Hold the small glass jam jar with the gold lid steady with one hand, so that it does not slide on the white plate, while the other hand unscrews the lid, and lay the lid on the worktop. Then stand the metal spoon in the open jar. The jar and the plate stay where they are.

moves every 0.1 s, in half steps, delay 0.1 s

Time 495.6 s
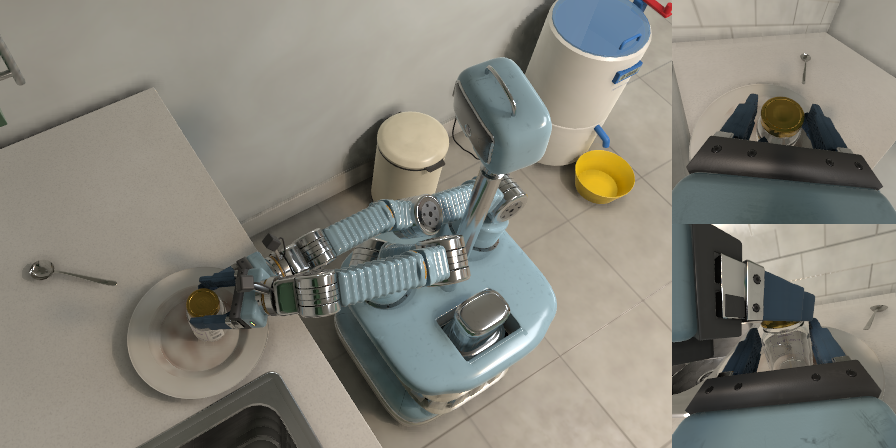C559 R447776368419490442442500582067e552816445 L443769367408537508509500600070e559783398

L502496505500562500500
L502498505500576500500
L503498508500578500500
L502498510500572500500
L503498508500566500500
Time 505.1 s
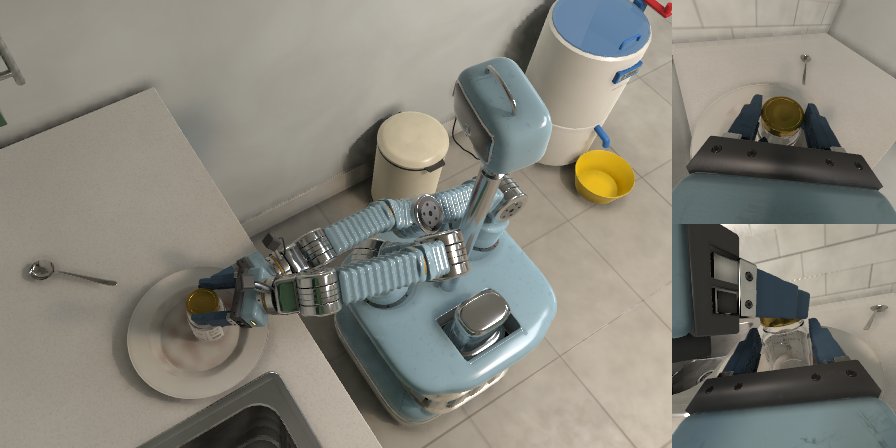C559 R447776368419490442442500582067e552816445 L443768367407537507508500600059e559781401

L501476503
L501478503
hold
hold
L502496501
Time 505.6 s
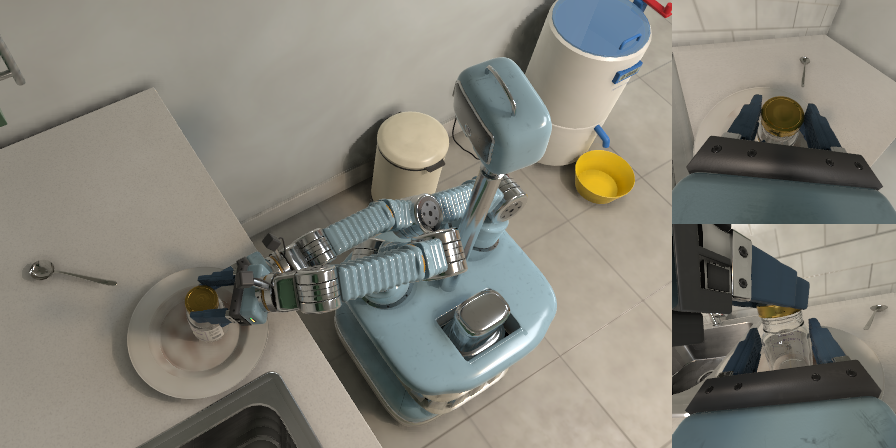C559 R447776368419490442442500582067e552816445 L443765367407537507508500600061e557780401

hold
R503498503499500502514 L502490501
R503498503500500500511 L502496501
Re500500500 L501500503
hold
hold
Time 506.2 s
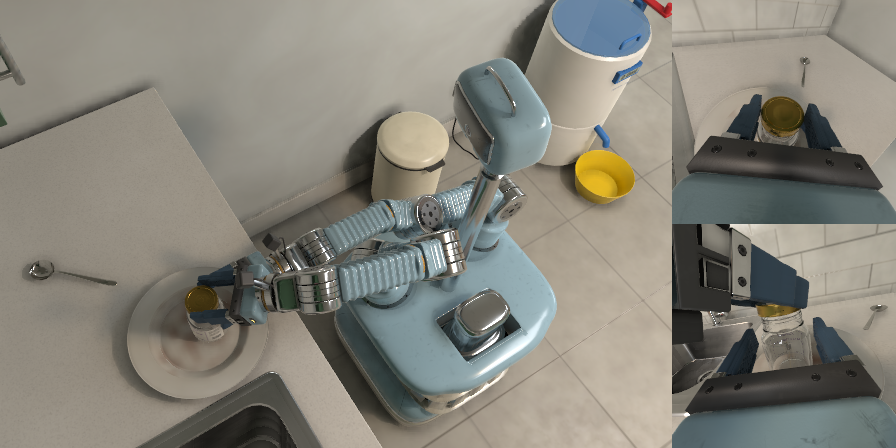C559 R447776368419490442442500582078e552816445 L443765367407537507508500600061e557780401

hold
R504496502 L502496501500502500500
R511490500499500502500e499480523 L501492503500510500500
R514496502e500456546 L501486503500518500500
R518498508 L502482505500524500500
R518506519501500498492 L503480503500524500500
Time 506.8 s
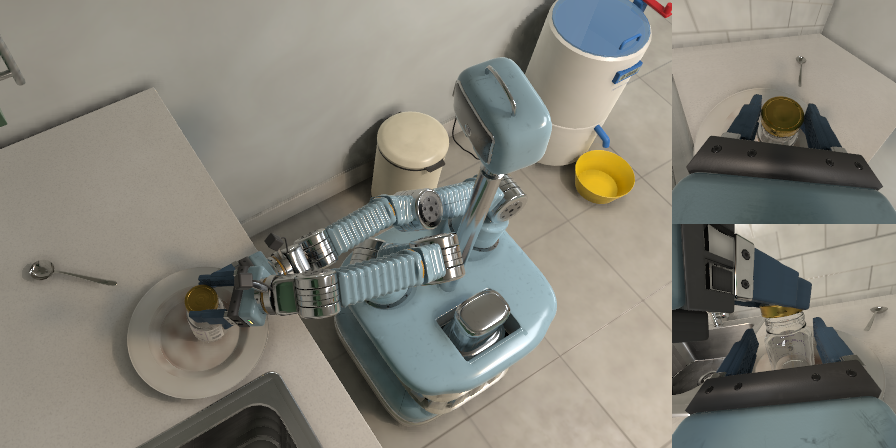C559 R448776368419489443442499582078e553809452 L443764367408537515516500599060e554782396

R523504521 L503480503500522500500
R522506525500500496480e529448533 L501480503499516502500
R521504518500500496500e523464523 L501488503499510502500
R516504514502500496500 L501494503
R510502507
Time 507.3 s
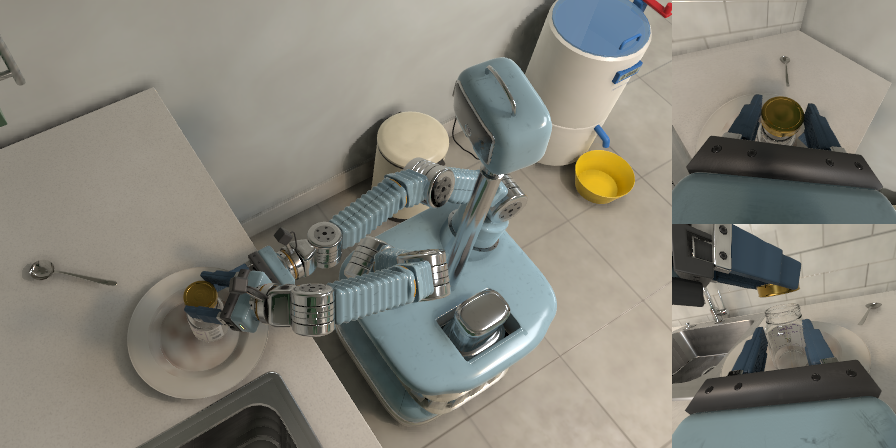C559 R452777372419491443442500582051e559798459 L443761368411537528530500595059e549783391

hold
hold
R503498503500500500474
hold
hold
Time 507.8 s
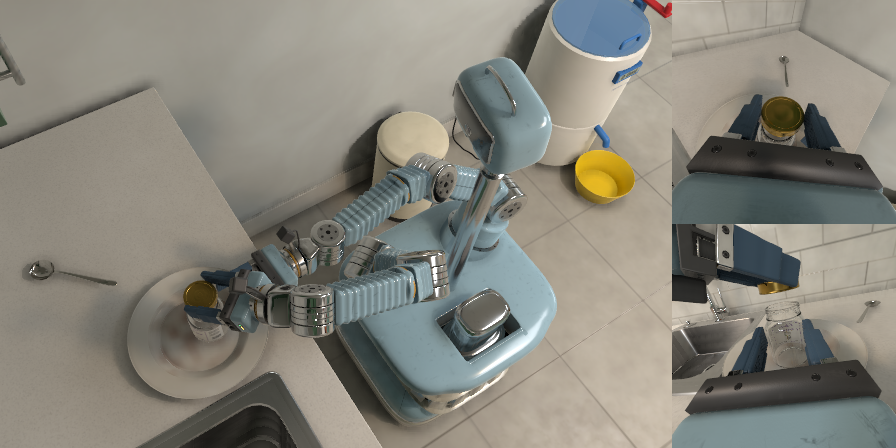C559 R453777373419492442442500582042e559797460 L443761368411537528530500595059e549783391

hold
R500498500
R495498498
R490498493
R490496489
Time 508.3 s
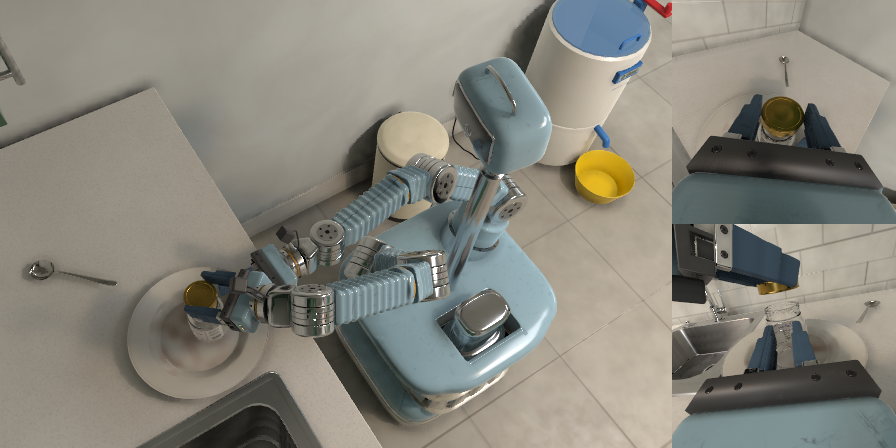C559 R452777372419492443442500582025e558799458 L443761368411537528530500595059e549783391

R488496488
R487496490
R485498494
R487496494
R491498496
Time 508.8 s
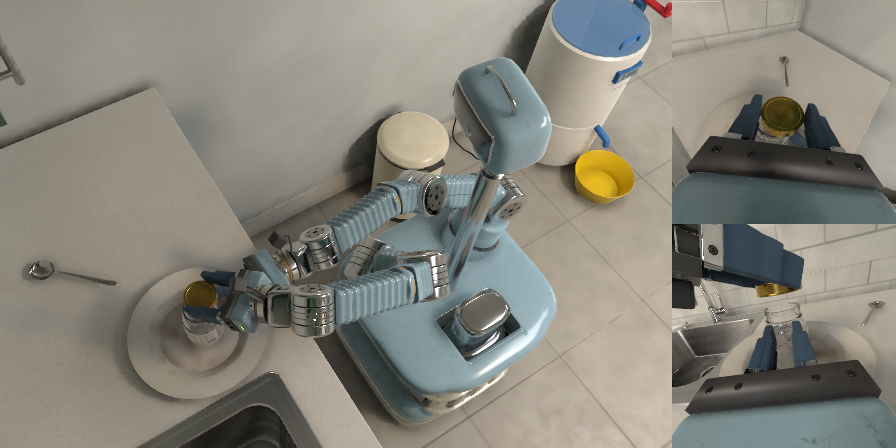C559 R449777369419493442442500582025e553808453 L443761368411537528530500595059e549783391

R494498499
R497498501
hold
R502498501
hold
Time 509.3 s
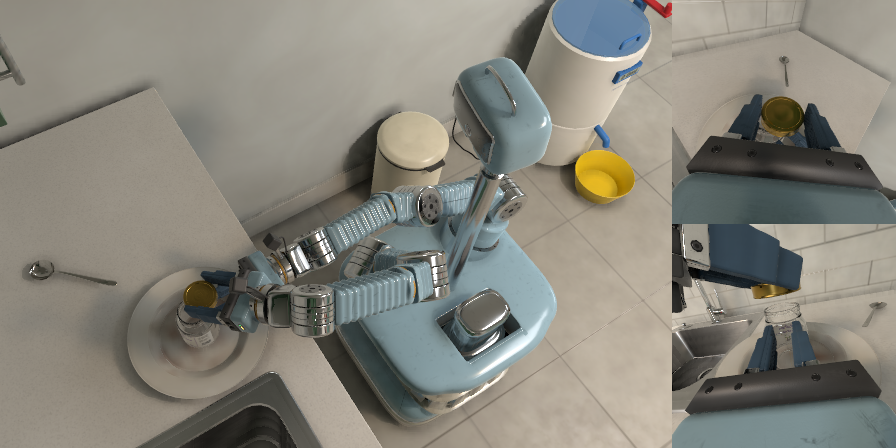C559 R447777369419492442442500582025e552812450 L443761368411537528530500595059e549783391

hold
hold
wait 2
R505498504
hold
hold
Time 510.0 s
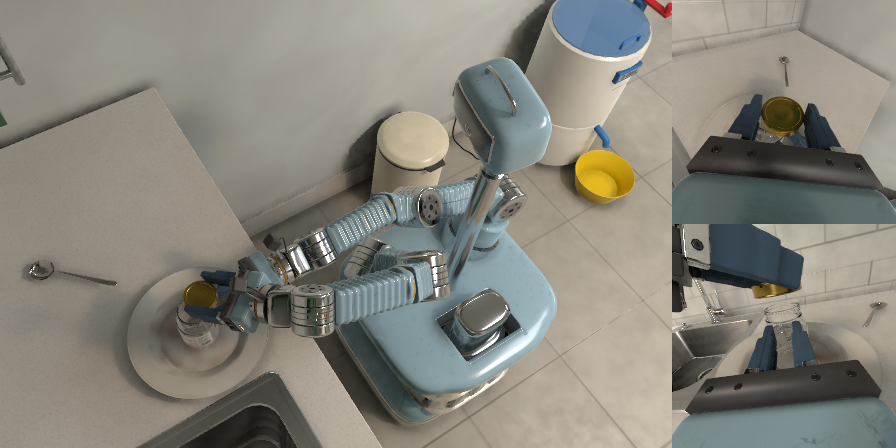C559 R447777369419492442442500582025e552811451 L443761368411537528530500595059e549783391

hold
R522490510500500500509
R538486523
R543484541500500500506e560404548
R540494559500500496500e553418563
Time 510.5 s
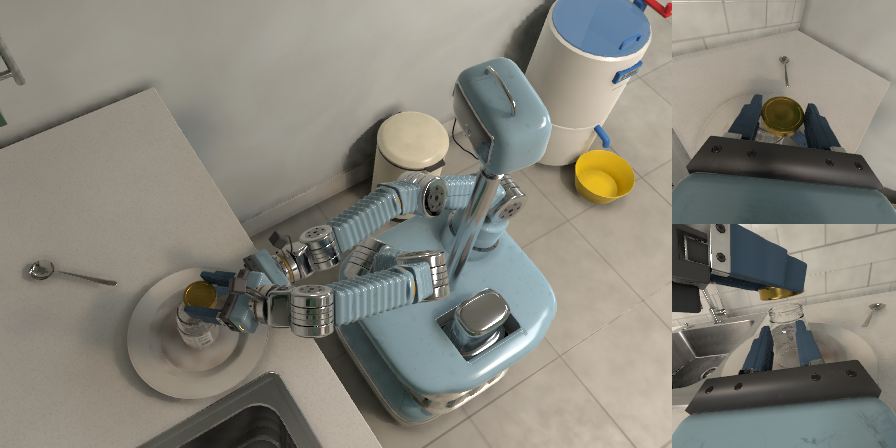C559 R452775371419492442442499582039e559798458 L443761368411537528530500595059e549783391

R544494578501500492500e541426592
R551490594503500493505 L495496511
R558486606506500492500 L480496541
R561488616506500492505 L462498573
R559488624504500491500 L451500592
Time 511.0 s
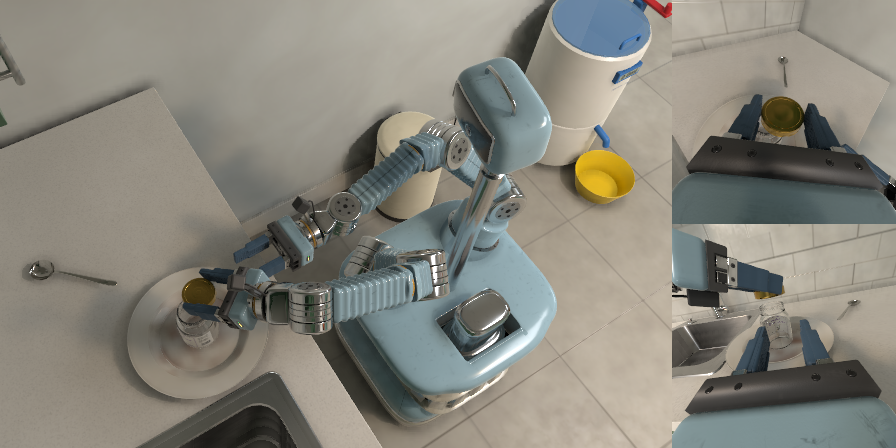C559 R463773392418497443443499582049e572781483 L440761373412537528531500595059e549782394

R557490623504500491504 L448504593
R559490620504500491500 L451514592500498500500
R564490619506502492504 L454524591e498488525
R565492622505504493500 L454536589
R566492618503506493504 L456544586500498500500
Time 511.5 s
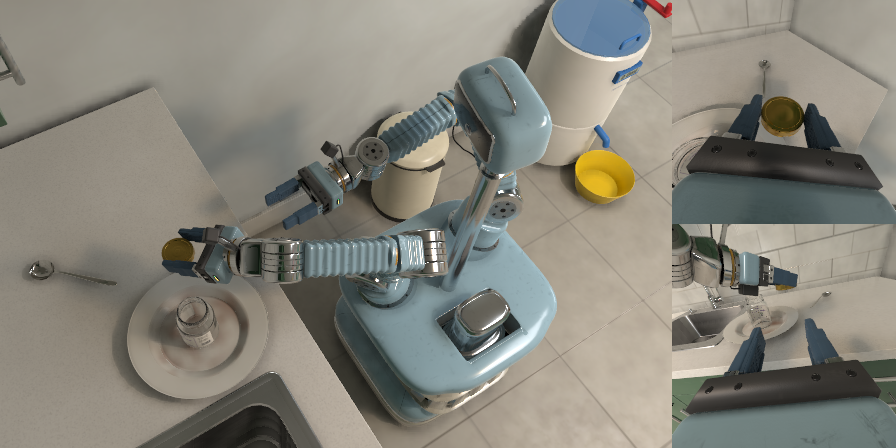C559 R478771423417505444444500583057e597772500 L427765396411537527529500596059e548778401

R565496620502506495500 L456552586
R569496617502506495503 L460560581500498500500
R567500617502508495500 L464566574500498500500
R569498613502508495503 L469568561
R570498616503508497500 L475572542500498500500
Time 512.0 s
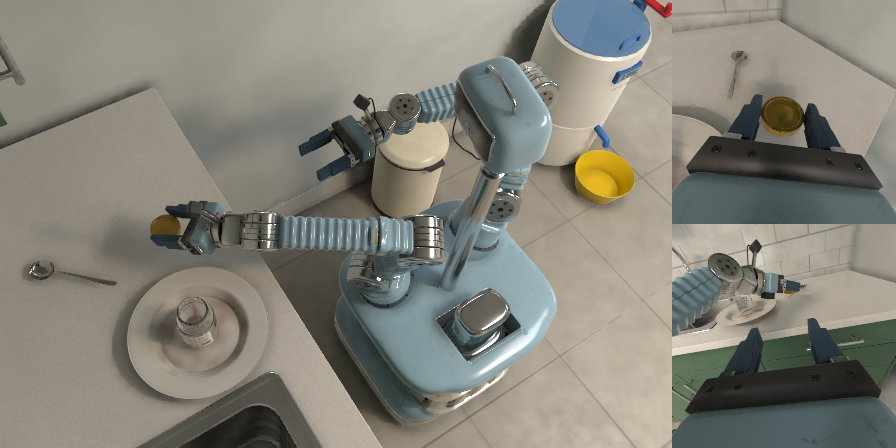C559 R494771453414510449449500586067e623771504 L416780415411538526528500596059e546775407

R570498616503508497503 L485570520
R570496616503508497500 L495552507
R562496603502508496500 L502528501
R539496565 L503510499
R516494522501502498500 L501500498500500500523
